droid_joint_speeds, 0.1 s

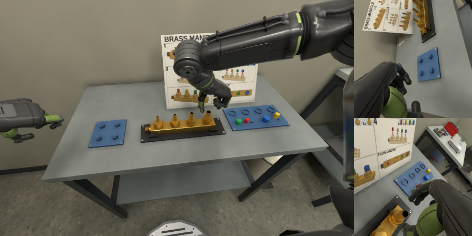R joints 121 24 -118 105 94 -101 146, 457 -169 998, 0 0 -100, 27 -96 0, 45, tips 15 17 124, 24 77 125, 6 77 125, -10 41 66, -21 40 59. L joints 51 95 -37 128 100 -57 -31, 388 327 1022, 32 19 -93, -50 86 0, 22, tips 17 -21 106, 17 -73 107, 6 -43 74, -10 -40 66, -21 -39 60. Torso joints 379. Base. Head -7 47. Camera 100 -8 1347, 67 -8 -74, -12 -99 0

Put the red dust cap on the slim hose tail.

[0.02, 0.01, 0.01, 0.01, -0.01, -0.01, -0.02, 0.53, 0.000, 0.000, 0.000, 0.000, 0.000, 0.000, 0.000, 0.000, 0.000, 0.000, 0.000, 0.000, 0.000, 0.000, 0.000, 0.00, 0.01, 0.00, 0.00, 0.01, 0.01, 0.00, 0.77, 0.000, 0.000, 0.000, 0.000, 0.000, 0.000, 0.000, 0.000, 0.000, 0.000, 0.000, 0.000, 0.000, 0.000, 0.000, 0.000, 0.000, 0.000, 0.00, 0.00, 0.00]
